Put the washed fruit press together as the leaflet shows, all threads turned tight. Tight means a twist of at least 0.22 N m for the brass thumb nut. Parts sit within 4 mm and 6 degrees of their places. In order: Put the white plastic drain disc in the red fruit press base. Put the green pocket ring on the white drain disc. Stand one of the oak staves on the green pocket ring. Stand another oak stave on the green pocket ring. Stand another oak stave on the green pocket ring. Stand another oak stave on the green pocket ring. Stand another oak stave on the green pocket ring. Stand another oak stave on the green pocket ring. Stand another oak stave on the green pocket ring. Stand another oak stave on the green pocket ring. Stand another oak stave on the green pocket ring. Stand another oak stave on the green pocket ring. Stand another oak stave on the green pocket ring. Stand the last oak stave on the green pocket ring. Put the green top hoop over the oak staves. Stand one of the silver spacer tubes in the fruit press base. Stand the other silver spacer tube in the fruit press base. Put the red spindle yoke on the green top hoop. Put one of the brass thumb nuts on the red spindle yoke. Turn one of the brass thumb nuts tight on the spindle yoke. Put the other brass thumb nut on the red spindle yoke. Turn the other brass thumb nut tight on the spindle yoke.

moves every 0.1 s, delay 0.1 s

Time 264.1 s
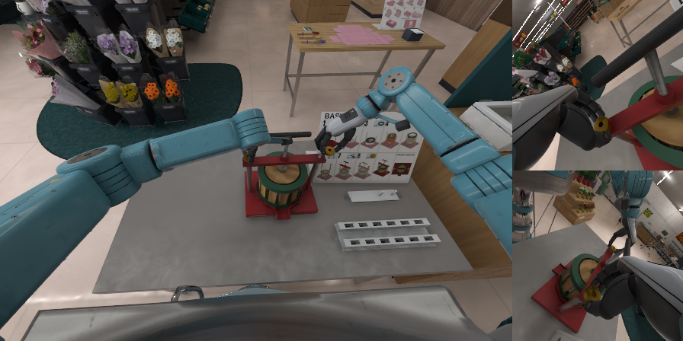C553 R556606354500600500401500486025t515527624i524568626m506567625e598566295 L494611351500600500527500404027t515475624i524434625m507433624e432567300 E497553

R492503501500487500500
R496503501500491500500
R499502500500495500500
hold
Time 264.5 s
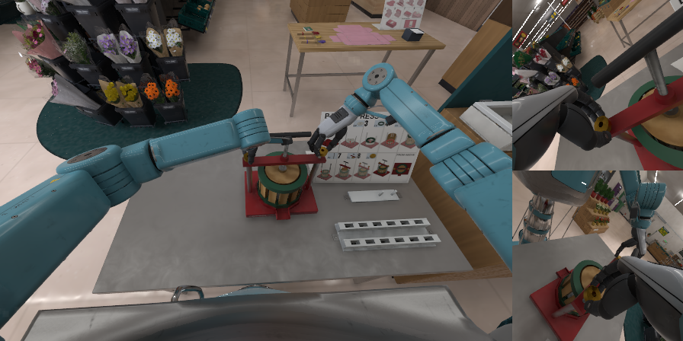C553 R553607355500600500405500469025t515527624i524568626m506567625e593565299 L494611351500600500527500404027t515475624i524434625m507433624e432567300 E497553

hold
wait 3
R501500501
hold
hold
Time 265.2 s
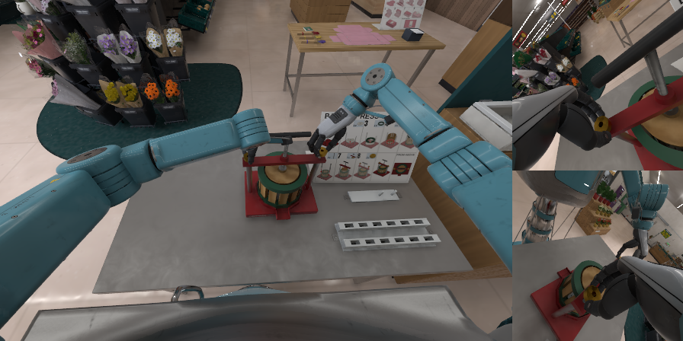C553 R553608355500600500405500469025t515527624i524568626m506567625e593565299 L494611351500600500527500404027t515475624i524434625m507433624e432567300 E497553

hold
R500501501
R500502502
R501503502
R500503501t500512497i499493498m501494498
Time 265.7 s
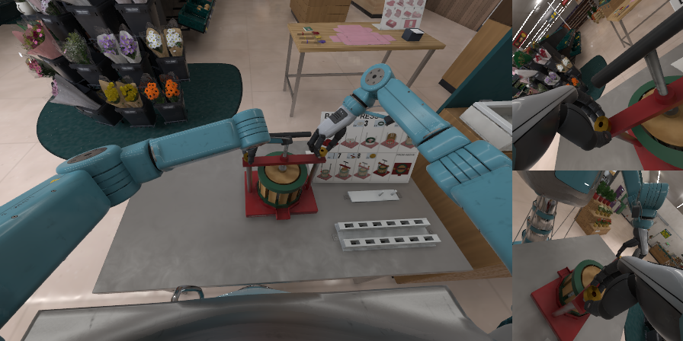C553 R553608355500600500405500469025t515527624i524568626m506567625e593565299 L494611351500600500527500404027t515475624i524434625m507433624e432567300 E497553

R500504500
R500506500 Lt502488497
R500506500
R500506500
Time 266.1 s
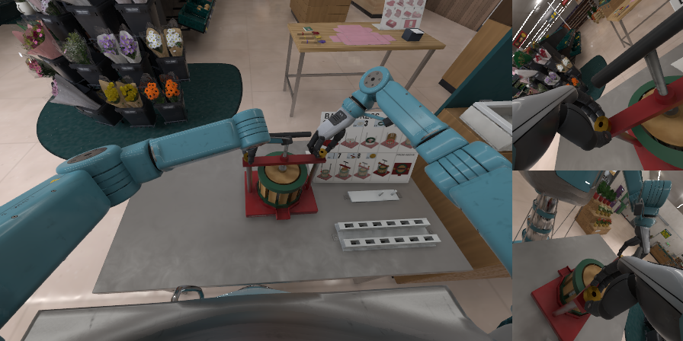C553 R553611355500600500405500469025t514527624i524568625m507567625e592565299 L494611351500600500527500404027t515475624i524434625m507433624e432567300 E497553

R500505500
hold
R500500500
hold
L500500500
hold
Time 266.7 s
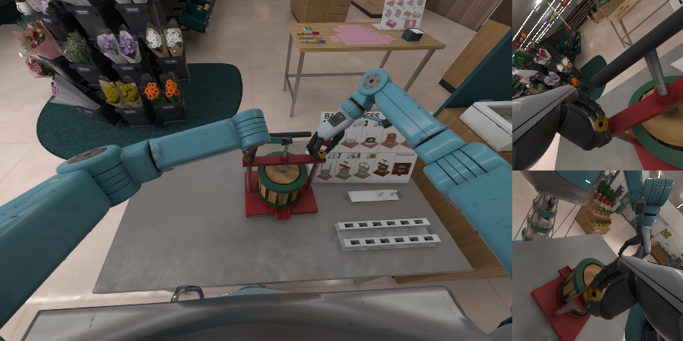C553 R553611355500600500405500469025t514527624i524568625m507567625e592566299 L494611351500600500527500404027t515475624i524434625m507433624e432567300 E497553

hold
Rt502513497
R501500500500501500500t501506498i499497499m500497499 L500500501500501500500
R501500499500503499500t499500500i500499500m500499500 L500500501500503500500t502487497i499506499
R501500499500515499500t499500500i500499500m500499500 L500500501500514500500
R501501500500534499500t500501500i500499500m500499500 L500501501500532500500t502486497
R501501500500548500500 L501501500500545500500t501487497
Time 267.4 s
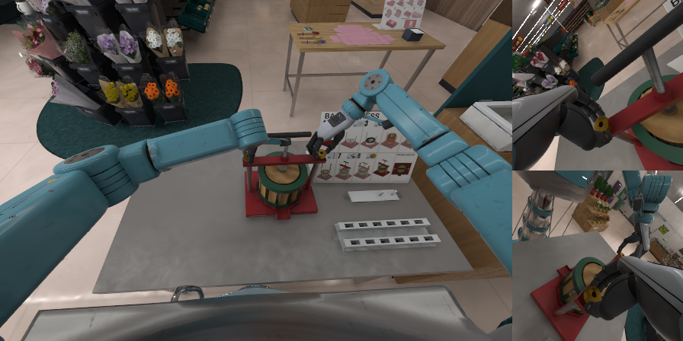C553 R553611355501600500401501484028t513525624i524568625m507568626e598568294 L494611351500600500513500401026t516475624i523434625m506434624e427566299 E497553

R501500500500553500500t502502500 L501501500500549500500e465489496
R501500500500553501500 L501501500500550500500t500488497i500505498
R501500500500553501500 L501501500499551500500t500489497m500502499
R500500500500552501500t502503500m500498499 L501501500499549499500
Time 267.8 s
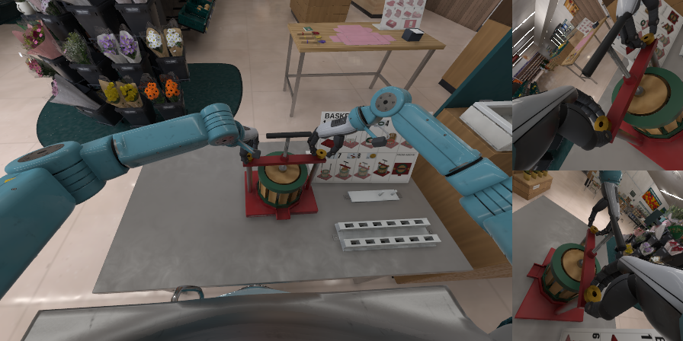C553 R553611355501600499417502555028t513526625i524568625m507568626e609572282 L494611351499600500446499416026t516475624i524434625m506434624e415561298 E497553

R500500500501550500500m500497499 L500500500500546499500t500488497i499506499m500503499e498487503
R500500500501548500500 L500500500500544499500t500483496i499508498m500505498
R500500500501547500500t502504499 L501500501500544500500t501480495i498510498m499507498
R500501501500548500500t502501499i499501499m500500499 L501501500500545500500t500486496i499508498m500505498
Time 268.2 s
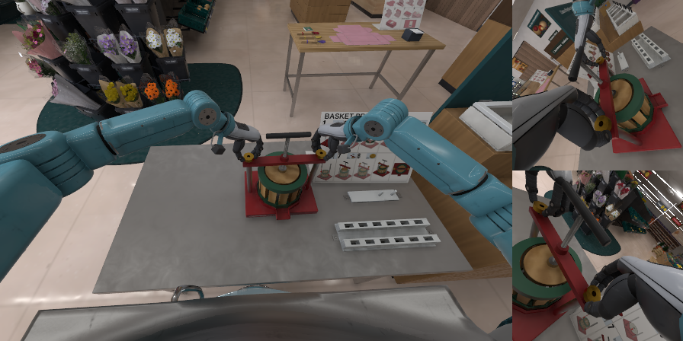C553 R553611355500600499474501596027t514526625i524569625m507568626e607577279 L493611351499600500406499467026t516474624i524433625m506434624e418559300 E497553

R500500501500549500500t502497499i499504499m500504499 L501501500500547500500t500496499i500502500m500502500
R500500501501546500500t502497499i500505499 L501501500500543500500t500501500i500499500m501499500
R500500501501515499500i500504500m500504500 L500500500500513500500t500502500i500498500m500498500
R500500500500477499500t501498500i500501501 L500500500500477501500t500502500i500498500m500497500
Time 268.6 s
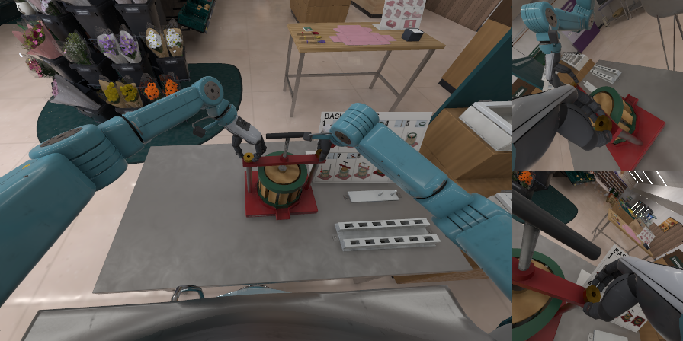C553 R553612355499600500536501593034t516523624i524572624m507571625e597583283 L494611352500600500403500526028t517476624i524432625m507434624e431558303 E497553

R500499499500457499500t499499501i500498501 L499500499500457501500t500502500i500498500m500497500e456502491
R500499499500454500500 L500500498500454500500i500498500
R500500500500454501500t499500500i500499500 L501500498500455499500i500499500e473506490
R500500501500454501500 L501500500500455499500t499500500i500498500m500499500e484512490
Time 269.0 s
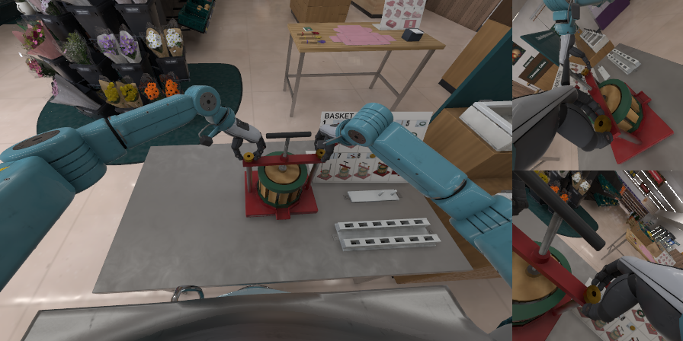C553 R553611355501600499479501598036t515521625i524571625m507572625e608576279 L494611351498600500405499469033t517478624i524430625m507430624e416559299 E497553

R500499500500454501500 L500500500500455499500t499500500m500498501
R500499500500452501500 L500499500500453499500t499501500
R500499501500449501500 L500500500500449500500
R499499501500447501500 L501500501501446500500m500499500
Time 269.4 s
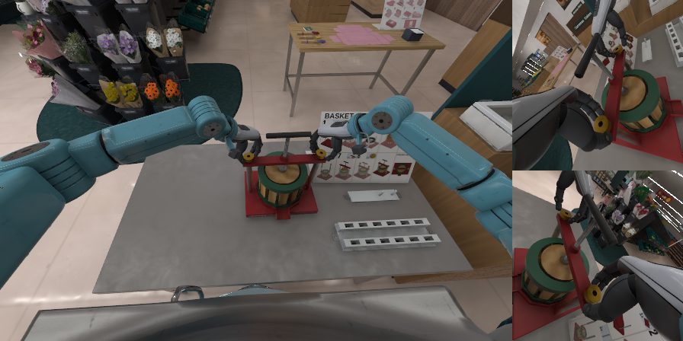C553 R554611355501600500422501563036t515521624i524572625m507572625e609571283 L494611351500600499445499416035t516478624i524428625m507429625e416564298 E497553

R500499501500445501500 L500500501501444500500m500499500
R500499500500444501500t500504500i500495500m499496500 L500500501500444500500t499495500i500505500m500505500
R499499500500443500500 L500500501500443501500t499496500m500505500e552506505
R499499500500457500500t500504500m500496500 L500500500500456501500t500496500
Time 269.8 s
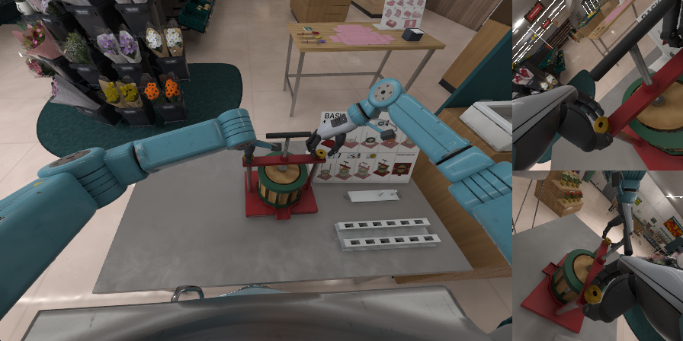C553 R553611355500600500401500488032t515523624i524570625m507571625e595566297 L494611351501600500522499402032t515477624i524430626m507430625e434568299 E497553

Rt500501500i500499500m500499500 L500500499500480501500m500500499
R501500500500509499500t501510498i499495499m500496499 L500501499500509501500t502488497i499504498m500504498
R501501500500535498500t502521494i499489497m499491497 L500501500500535501500t502479494i499509497m499508497
R501501500500550499500t502526491i498486496m499488495 L500500500500550501500t502478494i499510497m499510497e455492497
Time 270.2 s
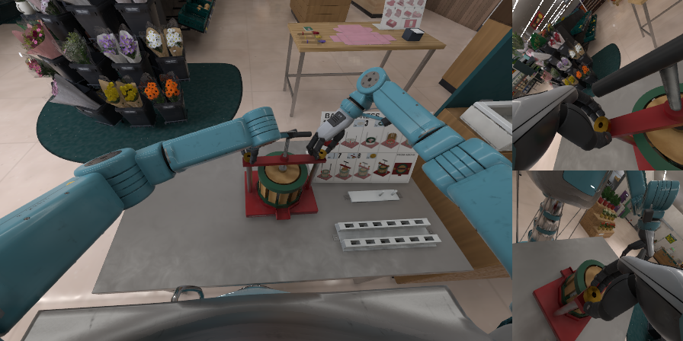C553 R553611355500600500403500474027t515527624i524569625m506569625e596567296 L494611351501600500536500407027t516475624i524433625m507432624e433568299 E497553

R501501500500555500500t503522493i498487496 L499500500500555501500t500479494i499509498
R500500500500556500500i498486496m500489496 L499500500499555500500m500509497
R500500500501555500500t504518495i498487497m500490497 L498500501499554500500t499482494i498507498m500508497
R500500500501552501500t504516495i499488497m501492498e513512477 L499501501499552499500t498486496i499505499m500507498e477481500
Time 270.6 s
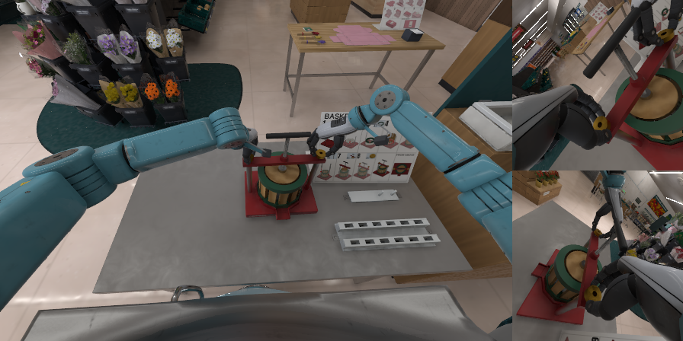C553 R553612355502600499413502550024t514528623i524568625m506567624e609571283 L494612351499600499460499408024t517473624i524435625m506433624e417564298 E497553

R500500500501548501500t503514496i499490498m500493498 L499500501500549499500t497488497m500506498
R500501500500546500500t502512497i499492498m500495498 L499500502500546499500t497489497i499504499
R500501501500545500500t502510498i498493498m500496499 L499500502500544499500t497490497m501505498
R500501501501545500500t502508498 L499500503500544500500t496490497i499503499
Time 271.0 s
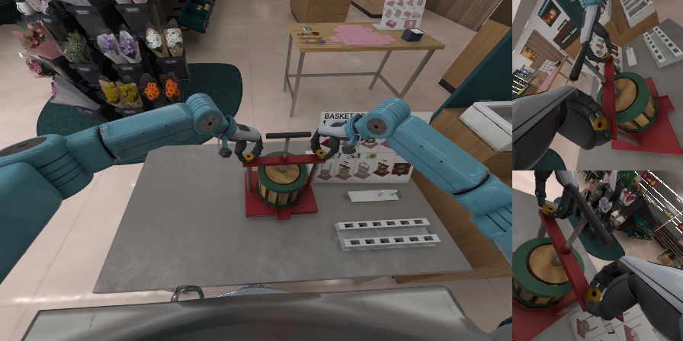C553 R553611355500600499465501594025t515528624i525568625m506567625e608577279 L494611351499600500410499455025t517473624i524435625m506433625e416559299 E497553

R501501501501545500500t501505499i499497499m500498499 L499501503500545500500t498495498i500502499m500502499
R501501501500546500500t500501500i501500500m499500500 L500501503500547500500t500499500i500501500m499501500
R500501501500539500500t499500500i501501500m500501500 L500500502500539500500t500501500i500499500m499499500
R499501501500505499500t500499499i500502500m500503500 L501500502500506500500t500501500i500499500
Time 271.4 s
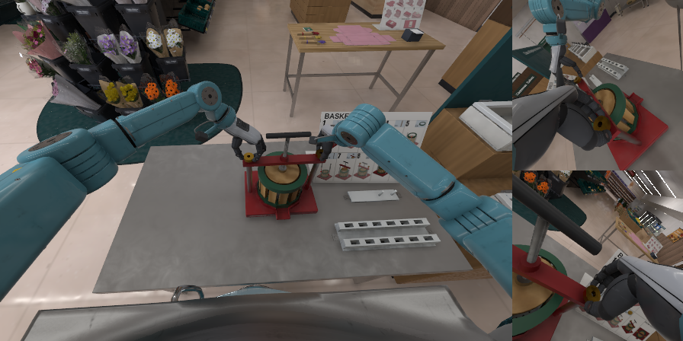C553 R553611355499600500529501596026t514526624i525568625m506566624e597583283 L494611351499600500402499518027t517474624i524433625m506432624e431558303 E497553

R499500501500471499500t501499499i500503500m500503500 L500500501500472500500t499502500i500499500m500497500e470502495
R500499500500455500500t502499500i500504500m500504500 L500500500500455500500t499502500i500498500m500497500
R500499500500452501500t501499500m500502500 L500500499500453499500
R500500500500452501500t501498500m500502500 L501500499500454499500e476510489
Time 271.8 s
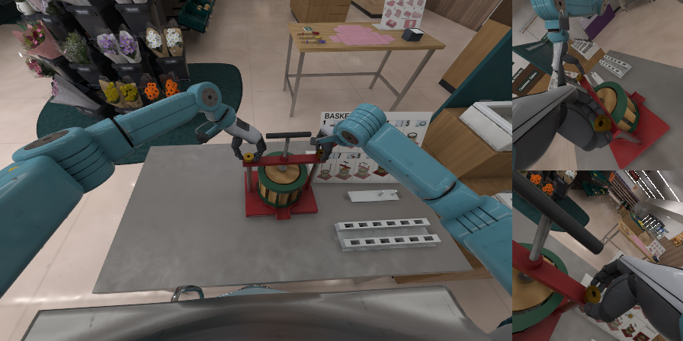C553 R553611355501600499492501600032t514524624i525571625m506570625e606578279 L494611352498600500402498480032t517477624i524431625m505430624e418558300 E497553

R500499501501453501500t500498500i499501500 L501499499500454499500t499501500i500499500
R500499501501453501500i499500500 L500500500500454499500i500498500
R500498501500451501500t500499501m501501501 L500500501500452499500m501499500
R500499501500448501500 L500500501500448500500t499501500
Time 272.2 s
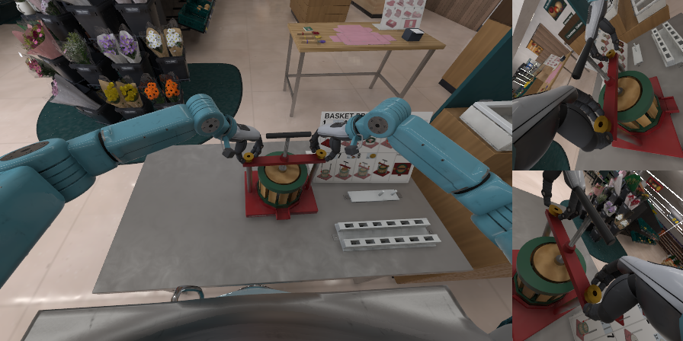C553 R553612355502600499431502573035t515522624i524573625m506571625e610572281 L494611351499600499435499424034t516478624i524429625m505429624e415563298 E497553

R500498501500446502500 L501499501501445500500m501499500
R500499501500444502500t500502500i500499500m500498500 L501500501501444500500t499499501i500501501m500500501
R499499501501443501500t500505500i500495500m500495500 L500500501500444500500t499496501i500504501m500504501
R499499501501445500500m500495500 L500500500500445501500t500495500i500504500
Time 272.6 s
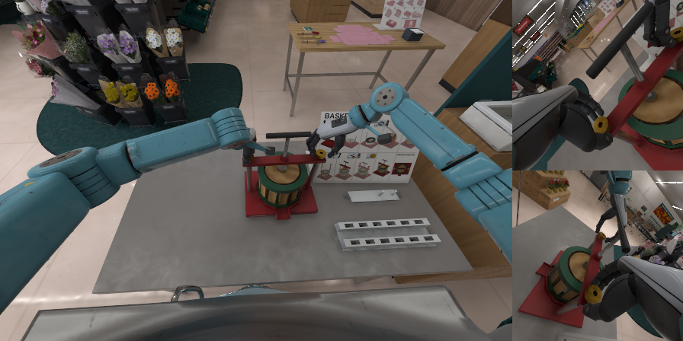C553 R553612355500600500400500502035t515522624i524572625m507572625e598568294 L494611351501600500508500400035t515478624i524429626m506428625e430568299 E497553

R499499500500462500500t500504500i500496500m500501500 L500500499500461501500t500498500i500502500m500501500
R500499500t501505499m500498499 L500500499500483501500t502491498i499504499m500502499
R500499500500497499500t501514496i499496498m499494497 Lt502487497i499505499m500503498
R500500500t501520494i499492498m499490497 Lt501485496i499506498m500505498
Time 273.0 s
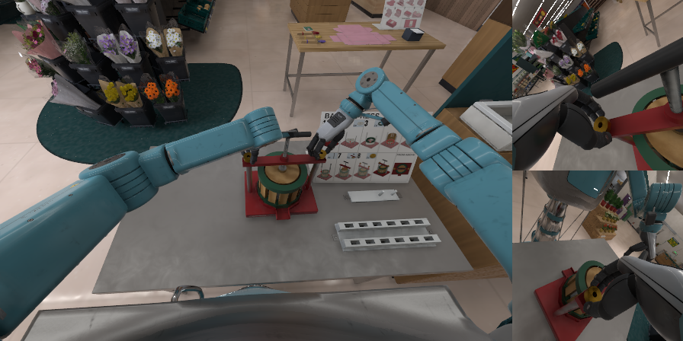C553 R553611355500600500409500459028t515526624i524568625m507569625e590564300 L494611351501600500550500414028t515475624i524433625m506431625e440570299 E497553

Rt501517495i499493498 Lt501486496i499506498
R499499500t501519494i499491498m500490497 Lt501485496i499507498m500506498
R498499500500503499500t501518495 L499500501500503501500t501484496i499508498m500507498
R497499500500511499500t500517495i499492498m500491497 L498499501500511501500t501483496
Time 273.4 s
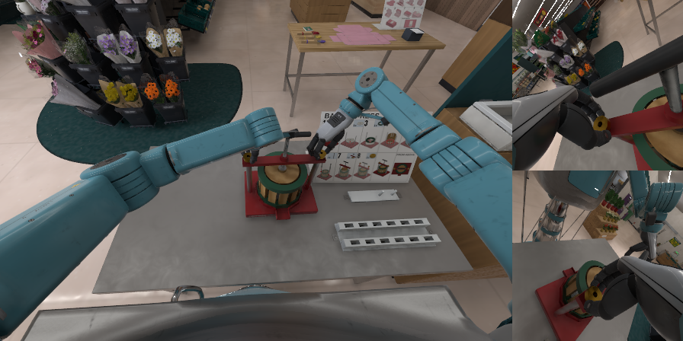C553 R553611355501600500408501460025t516527624i524567625m506568625e590564300 L494611351500600500549500413026t516474624i523434625m507433624e439570299 E497553

R498500501500528500500t500516496i499494499m500492498 L498499501500528500500e471495501
R498500501501542500500t500515496i499496499m500494498 L499500501500543500500t500484496m499505499
R498500501501549500500t500513496m500495498 L499500501500549500500t500486497i500505499m499504499
R499500501500550500500t499511497i499497499 L499500501499550500500t500488497i500504499m500503499
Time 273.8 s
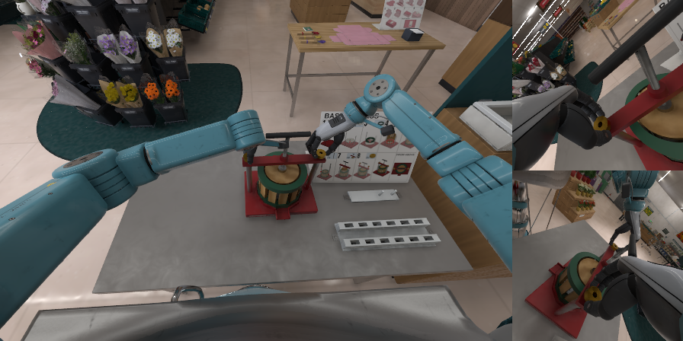C553 R553611355502600500401502512025t515526624i524566625m507567625e602570290 L494611351499600500499500400025t516474624i524434625m506433625e426568299 E497553

R499500501500549501500t500510498i499498500m500496499 L498500501499551500500t499490497e465487496
R500500501500549501500t500512497 L498500501500551500500t499492498i499503499m500502499
R500500501500548501500i499497499 L499500501500549499500t499493498
R500500501500547501500 L499500502500547499500t499492498e492485503
